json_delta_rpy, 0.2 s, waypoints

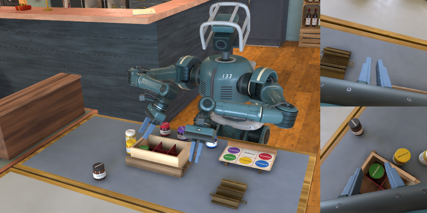R 557 -91 137, 50 -31 -81, -54 -84 -1, 50. L 607 201 137, 61 13 -78, 21 -98 0, 13. Base. Camera 1530 836 840, -70 -59 -40, -63 78 -5

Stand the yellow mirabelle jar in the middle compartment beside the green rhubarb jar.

{"right": {"position": {"x": 0.0, "y": 0.0, "z": 7.0}, "rotation": {"roll": -0.1, "pitch": 0.0, "yaw": -0.1}}, "left": {"position": {"x": 0.1, "y": -0.1, "z": -0.4}, "rotation": {"roll": 0.0, "pitch": -0.1, "yaw": 0.0}}}
